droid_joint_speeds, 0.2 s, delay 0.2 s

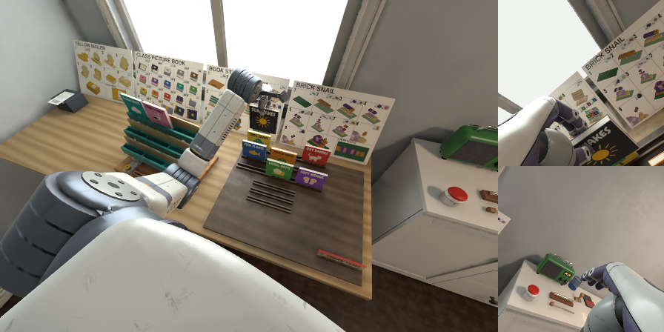R joints -29 64 31 130 36 -42 38, 501 -405 379, 53 0 -85, 85 0 53, 96, tips 15 -12 123, 21 106 124, 4 106 125, -13 107 122, -28 104 102. L joints 28 26 -2 101 13 -82 19, 633 365 292, 18 6 -98, -95 -25 -19, 7, tips 16 -35 124, 24 -57 125, 7 -57 126, -10 -42 56, -22 -41 51. Torso joints 809. Base. Head 37 52. Camera 110 45 753, 49 36 -79, 60 -80 0

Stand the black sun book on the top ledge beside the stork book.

[0.00, 0.00, 0.00, 0.00, 0.00, 0.00, 0.00, 0.00, 0.000, 0.000, 0.000, 0.000, 0.000, 0.000, 0.000, 0.000, 0.000, 0.000, 0.000, 0.000, 0.000, 0.000, 0.000, -0.37, 0.36, 0.59, 0.34, 0.56, -0.14, -0.28, 1.00, 0.000, 0.000, 0.000, 0.000, 0.000, 0.000, 0.000, 0.000, 0.000, 0.000, 0.000, 0.000, 0.000, 0.000, 0.000, 0.000, 0.000, 0.000, 0.00, 0.00, 0.00]
